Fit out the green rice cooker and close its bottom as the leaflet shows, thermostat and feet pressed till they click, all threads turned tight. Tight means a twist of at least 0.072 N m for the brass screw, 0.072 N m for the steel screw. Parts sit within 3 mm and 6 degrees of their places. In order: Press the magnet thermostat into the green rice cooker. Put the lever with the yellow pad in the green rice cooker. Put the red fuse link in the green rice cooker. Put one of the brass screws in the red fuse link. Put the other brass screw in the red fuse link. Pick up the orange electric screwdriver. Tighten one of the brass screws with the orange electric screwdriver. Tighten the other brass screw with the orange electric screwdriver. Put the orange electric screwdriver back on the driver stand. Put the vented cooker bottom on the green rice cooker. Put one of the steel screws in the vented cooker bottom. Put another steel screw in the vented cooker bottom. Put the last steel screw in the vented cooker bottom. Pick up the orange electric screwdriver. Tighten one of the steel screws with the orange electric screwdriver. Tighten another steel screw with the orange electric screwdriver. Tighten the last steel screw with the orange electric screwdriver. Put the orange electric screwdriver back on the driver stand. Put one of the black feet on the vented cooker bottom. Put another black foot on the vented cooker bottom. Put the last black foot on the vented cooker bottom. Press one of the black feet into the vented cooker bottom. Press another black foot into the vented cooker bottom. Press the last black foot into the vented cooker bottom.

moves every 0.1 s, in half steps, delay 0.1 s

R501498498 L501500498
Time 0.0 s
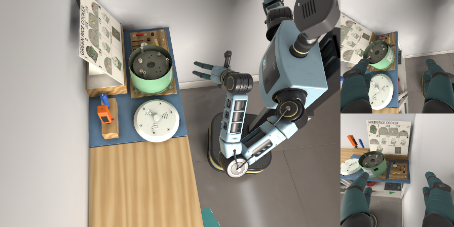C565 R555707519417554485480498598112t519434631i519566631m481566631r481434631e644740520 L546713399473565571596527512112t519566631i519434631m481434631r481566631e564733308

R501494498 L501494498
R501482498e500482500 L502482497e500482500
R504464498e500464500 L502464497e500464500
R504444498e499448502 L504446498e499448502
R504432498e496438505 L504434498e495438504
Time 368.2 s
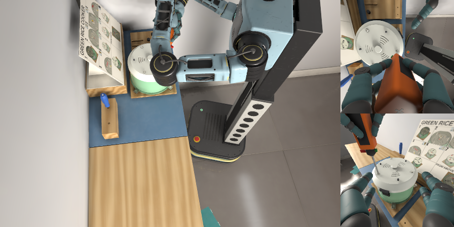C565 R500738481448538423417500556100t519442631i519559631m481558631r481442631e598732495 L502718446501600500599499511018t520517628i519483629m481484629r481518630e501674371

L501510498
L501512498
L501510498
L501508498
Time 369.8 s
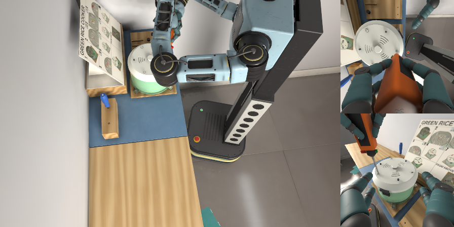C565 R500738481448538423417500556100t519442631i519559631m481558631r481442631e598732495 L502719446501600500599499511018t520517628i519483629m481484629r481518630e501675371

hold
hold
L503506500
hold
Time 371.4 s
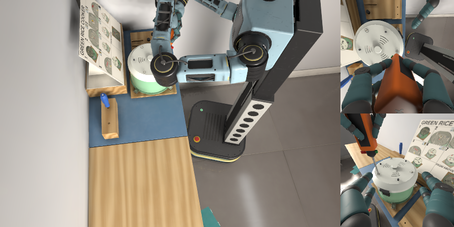C565 R500738481448538423417500556100t519442631i519559631m481558631r481442631e598732495 L502719446501600500599499510018t520517628i519483629m481484629r481518630e501675371

hold
hold
L501506498
hold
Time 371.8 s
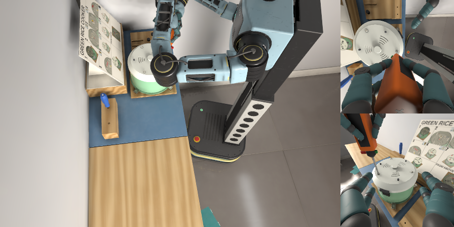C565 R500738481448538423417500556100t519442631i519559631m481558631r481442631e598732495 L502719446501600500599499510018t520517628i519483629m481484629r481518630e501675371

L501508498
hold
L501506498
hold
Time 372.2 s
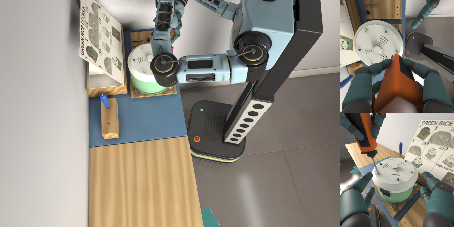C565 R500738481448538423417500556100t519442631i519559631m481558631r481442631e598732495 L502719446501600500599499510018t520517628i519483629m481484629r481518630e501675371

hold
Li501548454m501547455r501450454
L501506498
hold
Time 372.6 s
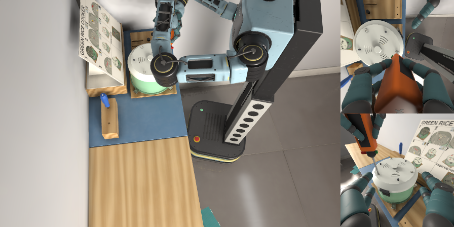C565 R500738481448538423417500556100t519442631i519559631m481558631r481442631e598732495 L502719446501600500599499510018t520517628i519483629m481484629r481518630e501675371

hold
L504506498
hold
hold
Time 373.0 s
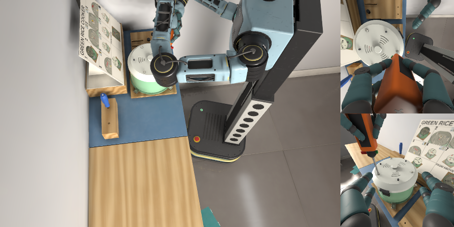C565 R500738481448538423417500556100t519442631i519559631m481558631r481442631e598732495 L502719446501600500599499511018t520517628i519483629m481484629r481518630e501675371

hold
hold
L504506498
hold
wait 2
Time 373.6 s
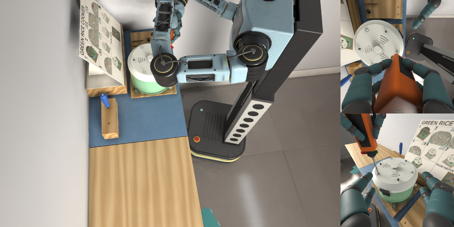C565 R500738481448538423417500556100t519442631i519559631m481558631r481442631e598732495 L502719446501600500599499512018t520517628i519483629m481484629r481518630e501675371

hold
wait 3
L501490498
L495474494
L471464479
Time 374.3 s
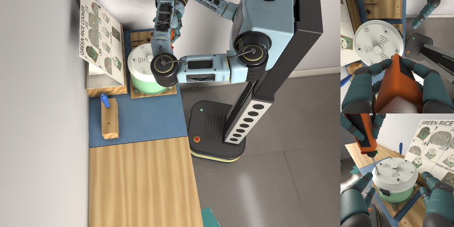C565 R500738481448538423417500556100t519442631i519559631m481558631r481442631e598732495 L502719446501600500599499511018t520517628i519483629m481484629r481518630e501675371

L443458459t499467478i500549456m500547457r500450455
L417458437
L402482424
L393498423500500500500
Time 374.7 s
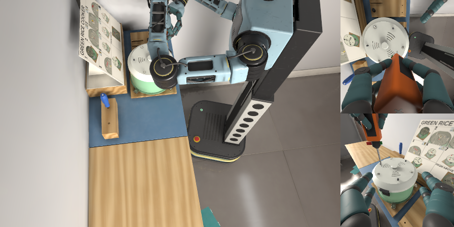C565 R500738481448538423417500556100t519442631i519559631m481558631r481442631e598732495 L493714440502600500599498510018t520517628i519483629m481484629r481518630e501673367

L394504428
L411504438
L435502453
L462498470
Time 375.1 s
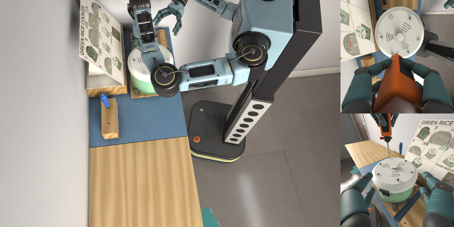C565 R500738481448538423417500556100t519442631i519559631m481558631r481442631e598732495 L477715429502600500599498510018t520517628i519483629m481484629r481518630e501672359

hold
L495496494
L500498497
hold
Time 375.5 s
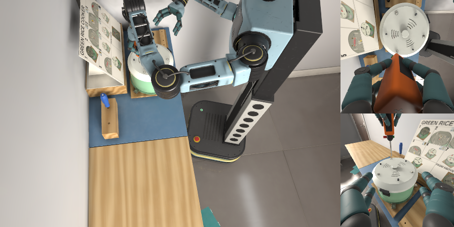C565 R500738481448538423417500556100t519442631i519559631m481558631r481442631e598732495 L473715427502600500599498510018t520517628i519483629m481484629r481518630e502672357

hold
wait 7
L504502495
L505506494
L505510494
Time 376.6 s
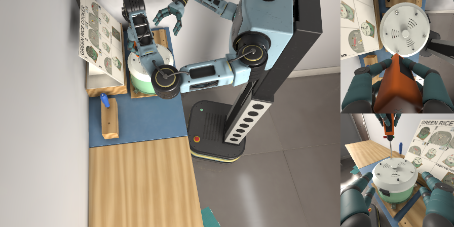C565 R500738481448538423417500556100t519442631i519559631m481558631r481442631e598732495 L473715427502600500599498510018t520517628i519483629m481484629r481518630e502672357

L504508495
L502508497
hold
L503502500
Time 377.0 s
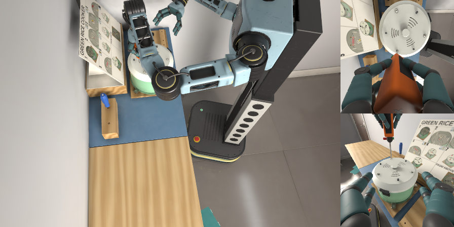C565 R500738481448538423417500556100t519442631i519559631m481558631r481442631e598732495 L474717426502600500599498510018t520517628i519483629m481484629r481518630e502673356

L503500500
hold
hold
hold
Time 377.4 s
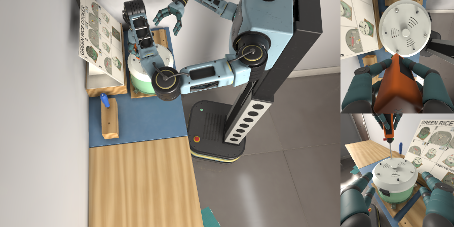C565 R500738481448538423417500556100t519442631i519559631m481558631r481442631e598732495 L474718426502600500599498510018t520517628i519483629m481484629r481518630e502673356

L503498500
L503502500
L503506500
L504510498
L504512498
L501510498
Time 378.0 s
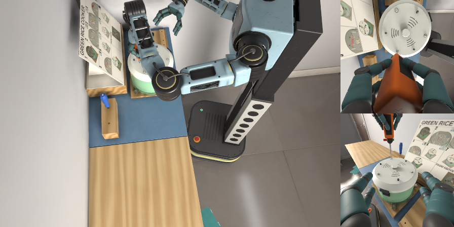C565 R500738481448538423417500556100t519442631i519559631m481558631r481442631e598732495 L474718426501600500599499510018t520517628i519483629m481484629r481518630e502674356

hold
L500508500
hold
L503506500
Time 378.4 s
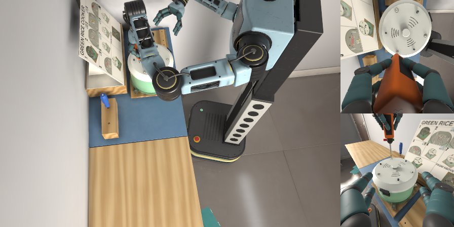C565 R500738481448538423417500556100t519442631i519559631m481558631r481442631e598732495 L474718426501600500599499510018t520517628i519483629m481484629r481518630e502674356

hold
hold
hold
L501506498
